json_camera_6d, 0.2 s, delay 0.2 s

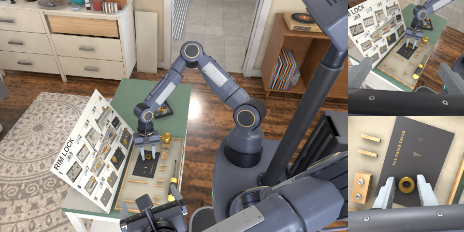R -116 181 1141, 3 87 49, -98 13 -17, 36. L -58 196 598, -23 -22 95, 94 -29 17, 110. Base. Camera 948, 3 -72 -69
{"right": {"position": [-0.116, 0.181, 1.141], "rotation": [0.215, 0.470, -0.856, -0.976, 0.132, -0.173], "gripper": 0.036}, "left": {"position": [-0.058, 0.196, 0.598], "rotation": [-0.233, -0.932, -0.277, 0.944, -0.286, 0.167], "gripper": 0.110}, "base": [0.000, 0.000, 0.000]}

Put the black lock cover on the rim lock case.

{"right": {"position": [-0.116, 0.181, 1.142], "rotation": [0.215, 0.470, -0.856, -0.976, 0.131, -0.173], "gripper": 0.000}, "left": {"position": [-0.058, 0.196, 0.598], "rotation": [-0.233, -0.932, -0.277, 0.944, -0.285, 0.168], "gripper": 0.110}, "base": [0.000, 0.000, 0.000]}
